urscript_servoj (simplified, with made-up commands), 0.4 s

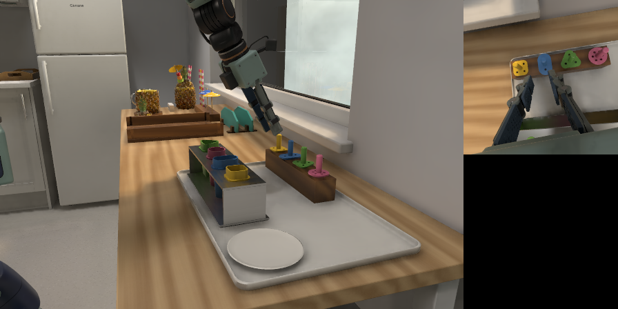R joints 8 35 6 107 142 -13 44, 642 -53 143, 48 -10 -87, -21 -98 0, 32. Torso joints 385. Camera 64 -686 323, 57 77 -29, 81 -59 -1
servoj([0.1400, 0.6026, 0.1113, 1.8607, 2.4714, -0.2183, 0.7701])
rq_move(196)
set_torso([0.385])

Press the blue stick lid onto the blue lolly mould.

servoj([0.1311, 0.6819, 0.0826, 1.7633, 2.4672, -0.2315, 0.7935])
